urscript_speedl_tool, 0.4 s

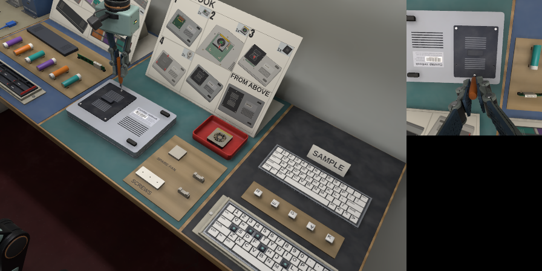R -178 630 828, -3 100 -8, -95 0 30, 11. Base. Camera 739, 7 73 68, 100 -9 0

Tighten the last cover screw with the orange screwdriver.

speedl(in_tool([0.003, 0.002, -0.013, 0.10, -0.01, -1.48]), a=5)
rq_move(244)
set_base([0.000, 0.000, 0.000])
